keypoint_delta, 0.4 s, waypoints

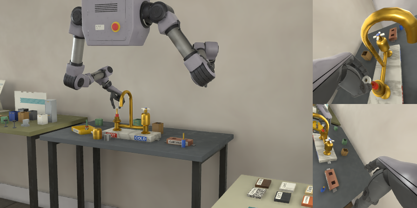R 260 203 2189, 0 100 0, -11 0 99, 96, tips 15 -12 123, 26 105 124, 5 106 125, -16 106 122, -40 102 103. L -246 372 2479, 0 100 0, -96 0 -27, 18, tips 15 -28 125, 22 -61 126, 5 -61 125, -12 -43 56, -28 -40 51. Base. Camera 561, 0 14 99, 100 0 0

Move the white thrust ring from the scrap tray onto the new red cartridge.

R500500500 L500502499514501505486501497t502487497i499508497m500503499r500500500l500500500 B500500500
